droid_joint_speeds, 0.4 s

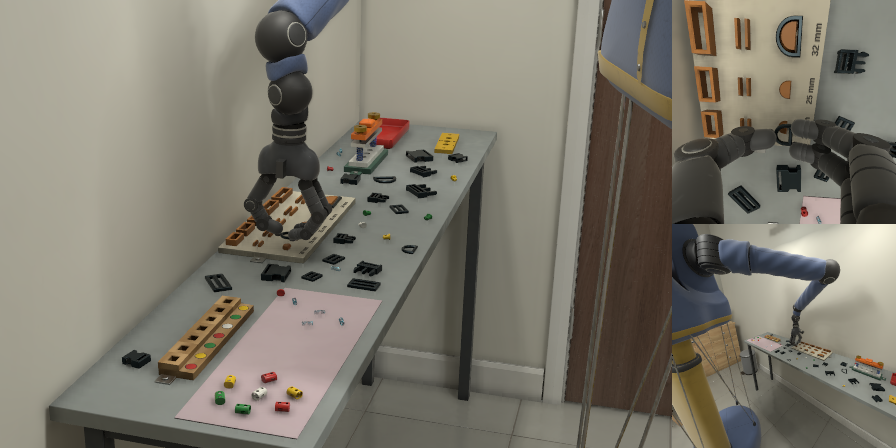R joints 77 60 -114 105 -56 -16 -29, 617 -440 37, 2 0 -100, -94 35 -2, 16, tips 0 -21 159, 15 17 161, -15 18 161. Torso joints 879. Base. Camera 648 1337 722, -6 -93 -35, -100 6 1

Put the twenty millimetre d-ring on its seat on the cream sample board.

[-0.04, -0.05, 0.00, -0.08, 0.01, 0.04, -0.01, 0.99, 0.000, 0.000, 0.000, 0.000, 0.000, 0.000, 0.000, 0.000, 0.000, 0.000, 0.000, 0.000, 0.000]
